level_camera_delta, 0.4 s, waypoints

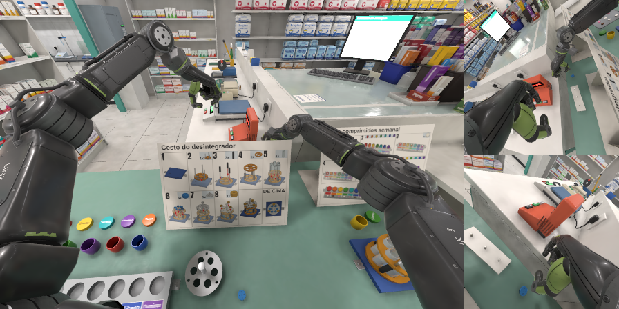R 167 464 557, -8 100 -3, -37 0 93, 20, tips 17 22 107, 17 72 108, 6 43 74, -10 40 66, -22 39 59. L -89 231 521, 1 100 0, -87 0 -49, 16, tips 17 -25 107, 17 -69 108, 7 -44 74, -10 -41 66, -21 -39 60. Base. Camera 551, 0 66 75, 100 0 0

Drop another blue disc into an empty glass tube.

R530569462504507491501t500500500m500500500r500500500l500500500 L500500500500500500501t499500500i500501500m500500499r500500500l500500500 B500500500
